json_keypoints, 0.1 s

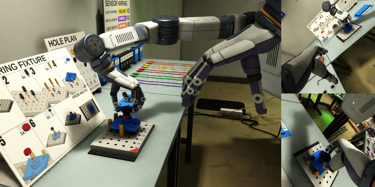R 558 -27 99, 0 0 -100, -100 -6 0, 40, tips 15 19 124, 24 74 125, 6 74 125, -10 40 66, -21 39 59. L 397 338 252, 0 0 -100, -87 50 0, 96, tips 15 12 123, 21 -106 124, 4 -106 125, -13 -107 122, -28 -104 102. Base. Camera 574 743 415, -7 -94 -33, -100 8 -1
{"right": {"points": [558.4, -27.6, 218.7, 588.2, -25.5, 98.6, 528.0, -28.9, 98.7], "thumb": [15.1, 19.1, 124.4], "index": [24.2, 74.5, 125.4], "middle": [6.1, 74.5, 125.3], "ring": [-9.9, 40.4, 66.2], "little": [-21.4, 38.9, 59.4]}, "left": {"points": [397.2, 338.0, 372.5, 347.1, 366.5, 252.3, 447.8, 308.9, 252.7], "thumb": [15.0, 12.0, 123.1], "index": [21.1, -105.7, 124.2], "middle": [4.0, -106.2, 125.3], "ring": [-12.5, -106.9, 121.5], "little": [-28.1, -104.4, 102.2]}, "base": [0.0, 0.0, 0.000]}

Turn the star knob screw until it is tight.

{"right": {"points": [558.4, -26.7, 218.8, 587.6, -25.1, 98.8, 529.3, -28.3, 98.8], "thumb": [15.2, 21.7, 124.4], "index": [23.7, 72.0, 125.4], "middle": [6.1, 72.0, 125.3], "ring": [-9.9, 40.6, 66.2], "little": [-21.2, 38.9, 59.4]}, "left": {"points": [397.1, 338.6, 372.4, 347.0, 367.0, 252.2, 447.7, 309.4, 252.6]}, "base": [-0.1, 0.0, 0.000]}
